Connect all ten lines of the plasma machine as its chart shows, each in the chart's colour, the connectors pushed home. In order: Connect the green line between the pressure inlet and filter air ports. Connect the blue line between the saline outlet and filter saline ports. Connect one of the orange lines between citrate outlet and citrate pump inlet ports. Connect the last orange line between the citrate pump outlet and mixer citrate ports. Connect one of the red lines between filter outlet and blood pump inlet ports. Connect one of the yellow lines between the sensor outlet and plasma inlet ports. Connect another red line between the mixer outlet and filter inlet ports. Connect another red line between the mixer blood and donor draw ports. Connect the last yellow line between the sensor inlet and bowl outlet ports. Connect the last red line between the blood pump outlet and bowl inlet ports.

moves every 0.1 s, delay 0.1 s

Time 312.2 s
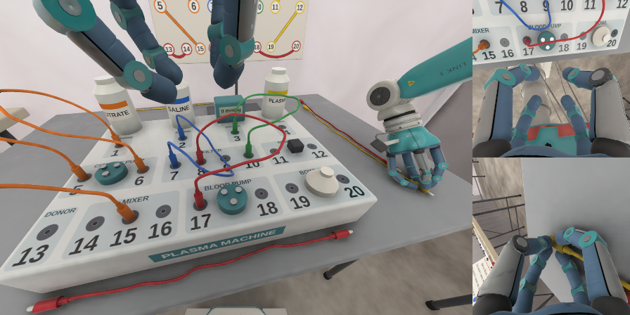C540 R604569307525566430551553568011t500492622i516500622m500516622r493500622e600483292 L494505281521598504556485582041t500527623i527500623m500473623r473500623e419421284 E500541

hold
hold
hold
R500492498
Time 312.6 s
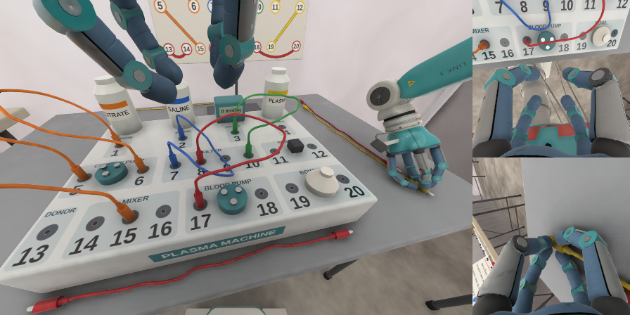C540 R604569307525566430551553568011t500492622i516500622m500516622r493500622e600483292 L494505281521598504556485582041t500527623i527500623m500473623r473500623e419421284 E500541

R500482498
R500466499501501500500
R499454500502501500500
R498447503503500501500
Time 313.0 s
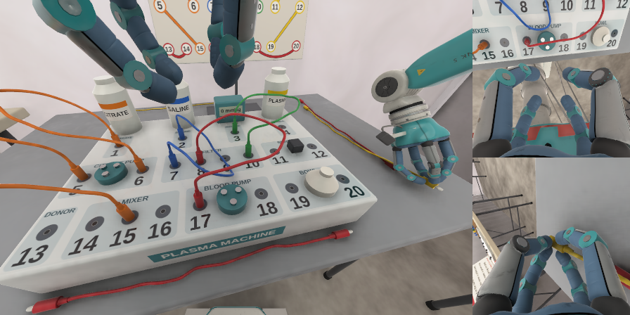C540 R604561307525567430551552568011t500492622i516500622m500517622r493500622e604476292 L494505281520598504556485582041t500527623i527500623m500473623r473500623e418421284 E500541

R497445506504500502500
R496444510506501502500e510458491
R495445513507501502500e506461491
R494446515508501502500e505464489
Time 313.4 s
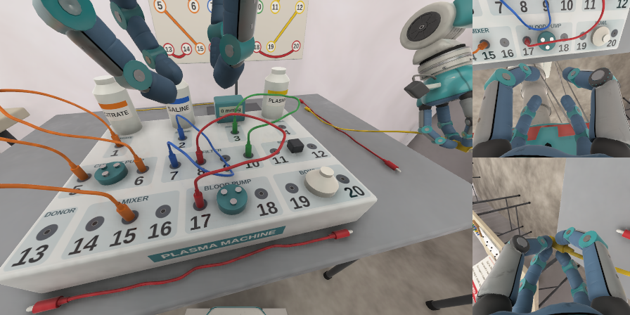C540 R603538310523572435550549571011t500492622i516500622m500517622r493500622e610456289 L494505281520598504556485582041t500527623i527500623m500473623r473500623e418421284 E500541

R493447517509501503500
R493447518510501503500
R493447518512500503500
R494447516514500503500
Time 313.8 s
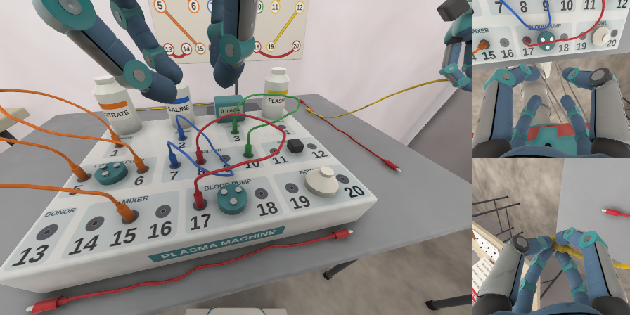C540 R600515318519581445550540577011t500492622i516500622m500517622r493500622e612442284 L494505281520598504556485582041t500527623i527500623m500473623r473500623e418421284 E500541

R495447515515501504500e504473484
R495449513516501505500e505474482
R496452510517501505500e509477478
R498454505518501505500
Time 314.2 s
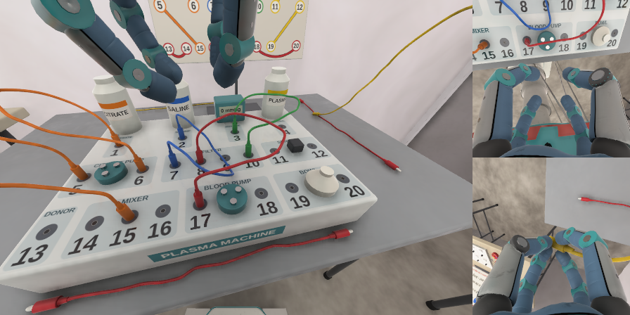C540 R597492326513593465548525584011t500492622i516500622m500517622r493500622e615430277 L494505281520598504556485582041t500527623i527500623m500473623r473500623e418421284 E500541

R499455501518501505500
R498456498518501505500
R496456496517501505500
R493456494517501505500r503500499
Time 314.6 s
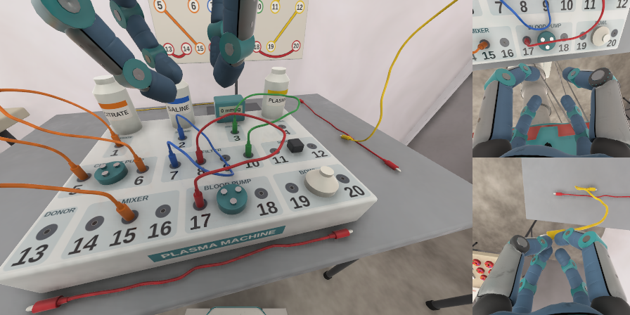C540 R596473328505599491548505587010t500492622i514500621m500516622r493500622e621423265 L494505281520598504556485582041t500527623i527500623m500473623r473500623e418421284 E500541

R489457493518502505500t500500501i499500502m500498502r501500501e511489473
R485460491518502505500e509491474
R481465489518501505500t500501500i498500501m500497501r502500500e509495477
R477476488517500505500t500503500i496500501m500495500r503500500e510499479
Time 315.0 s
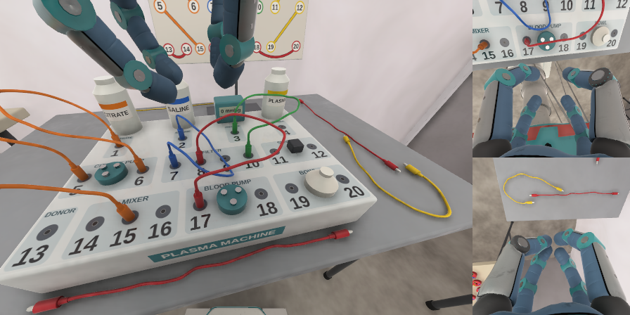C540 R591455326498598518551486585009t500491623i514500623m500515623r492500624e626419253 L494505281521598504556485582041t500527623i527500623m500473623r473500623e418421284 E500541

R473486487515501505500i495500500m500494500
R468494486514501504500t500503500i495500500m500495500
R465498484513501504500t500503499i494500500m500494500 L500499500
R460499482511500504500i494500500m500493500 L501499503500501499500
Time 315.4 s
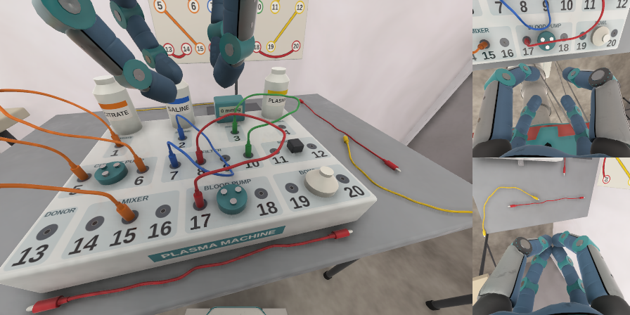C540 R579448321492591541553469579004t500492624i510500624m500510624r493500625e630419245 L494505281521598504556485582041t500527623i527500623m500473623r473500623e418421284 E500541

R458499481509500503500t500502499i495500499m500495499 L503500509500502498500t500501500i501500500m500499500r499500500
R456499481508500502500t500505497i493500496m500492496r508500496e489486501 L507502521500504497500
R456499481507501502500m500492495e484482503 L510504532500507495500
R459499483505501502500i493500496e483483506 L513506539500509493500
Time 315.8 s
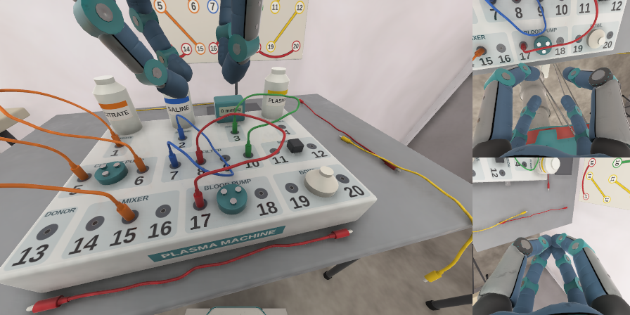C540 R561448313488583554555460573001t500493624i508500625m500507625r493500625e628415244 L496506286523597503558483580042t500528623i527500623m500473623r473500623e417424286 E500541

R463499484504500502500m500493496r508500496e481484507 L516508543500510492500
R467499486e481484506 L517509543500511492500
R471499487501500500500 L517509543501511493500
R475499489501500500500 L516508542501510493500
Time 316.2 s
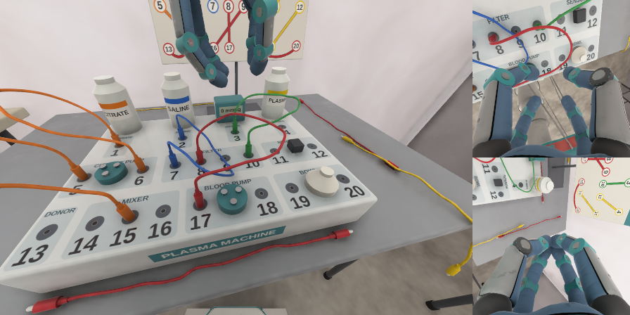C540 R545448306487579560557457570001t500493624i507500624m500507624r493500625e620408247 L502509304534594498567477571042t500528623i528500623m500472623r472500623e417437292 E500541

R480499491m500494496 L514508538500509493500
R484501492 L511506529500507494500
R487504494t500504497r507500496 L508503519501505496500
R491505495 L504500509
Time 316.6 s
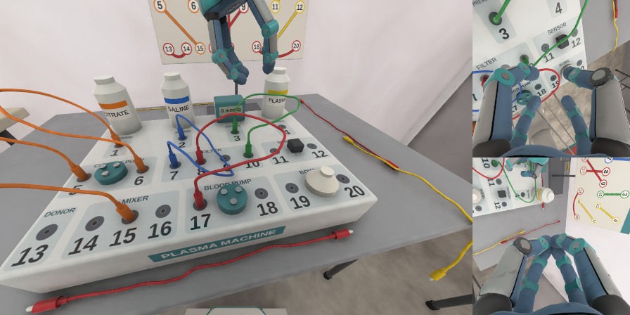C540 R535449302487579560557456570001t500493624i507500624m500507624r493500624e612403249 L508513321542590493573471561042t500528623i528500623m500472623r472500623e421450297 E500541

R495505496
R499503498
R500500499
L500499499
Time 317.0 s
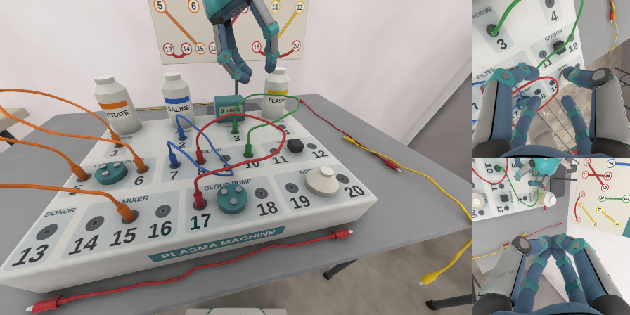C540 R533451301487579560557456570001t500493623i507500624m500508624r494500624e610402250 L509513323543590493574469559042t500528623i528500623m500472623r472500623e422452297 E500541

Ri494500497
Rt500504498
hold
hold
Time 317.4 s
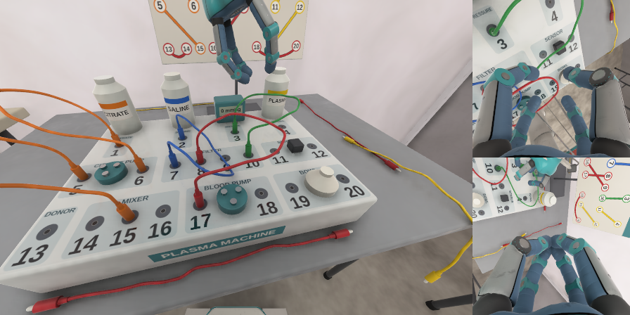C540 R533451301487579560557456570001t500493623i507500624m500508624r494500624e610402250 L509513323543590493574469560042t500528623i528500623m500472623r472500623e422452297 E500541

hold
hold
Rm500494497r506500497
hold
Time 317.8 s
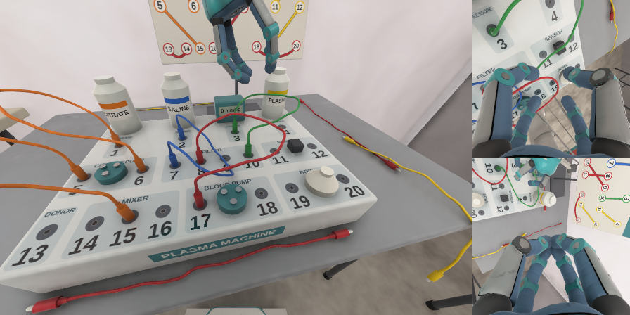C540 R533451301487579560557456570001t500493623i507500624m500508624r494500624e610402250 L509513323543590493574469560042t500528623i528500623m500472623r472500623e422452297 E500541

Rt500503498
hold
hold
Rm500495497
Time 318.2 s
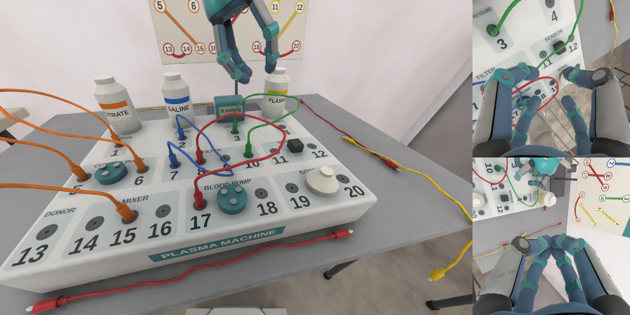C540 R533451301487579560557456570002t500492623i507500624m500508624r493500624e610402250 L509513323543590493574469560042t500528623i528500623m500472623r472500623e422452297 E500541

hold
hold
hold
hold
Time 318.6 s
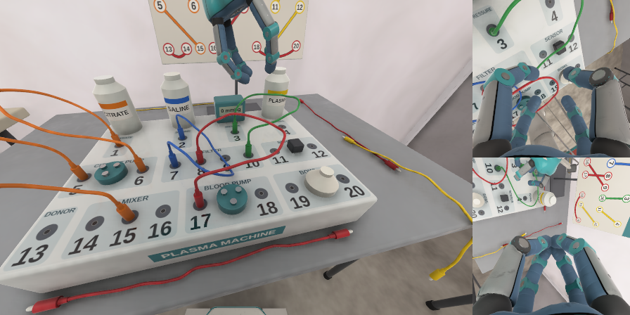C540 R533451301487579560557456570002t500492623i507500624m500508624r493500624e610402250 L509513323543590493574469560042t500528623i528500623m500472623r472500623e422452297 E500541

hold
hold
R503502500499502501500
R506505501498504502500t500503498m500495497r505500497
R512510503498507504500t500497499i501500498m500501498r498500498
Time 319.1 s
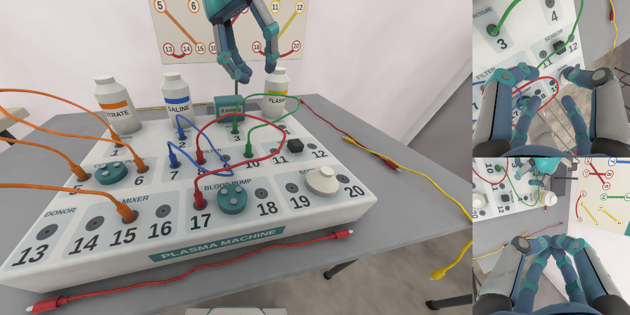C540 R534452301487579560559457569002t500492623i507500624m500508624r493500624e611402251 L509513323543590493574469560042t500528623i528500623m500472623r472500623e422452297 E500541

R517514505497511506500t500485500i512500500m500513500r485500500e512506497
R521518506496513508500t500478500i520500500m500521500r477500500e512509498
R523520507495515508500e515511499
R525522508495516508500
